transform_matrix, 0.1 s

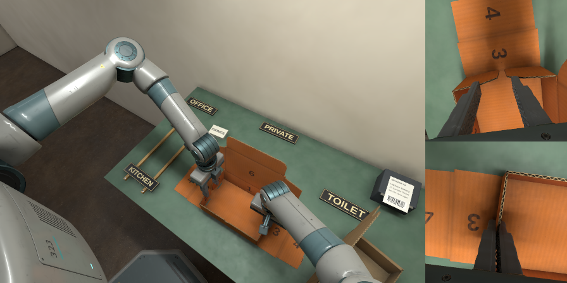R 561 -226 22, -1 -1 -100, -18 98 -1, 3. L 506 6 80, -5 -1 -100, 99 16 -5, 51. Base. Camera 287 -339 946, 35 46 -81, 71 -70 -9
right matrix: -0.984 -0.178 -0.005 0.561 -0.178 0.984 -0.006 -0.226 0.006 -0.005 -1.000 0.022; gripper: 0.003
left matrix: -0.164 0.985 -0.047 0.506 0.987 0.163 -0.009 0.006 -0.002 -0.047 -0.999 0.080; gripper: 0.051
base: 0.000 0.000 0.000

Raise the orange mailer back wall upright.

right matrix: -0.983 -0.185 -0.004 0.562 -0.185 0.983 -0.005 -0.226 0.005 -0.004 -1.000 0.009; gripper: 0.000
left matrix: -0.164 0.985 -0.050 0.504 0.986 0.164 -0.012 0.007 -0.003 -0.051 -0.999 0.073; gripper: 0.052
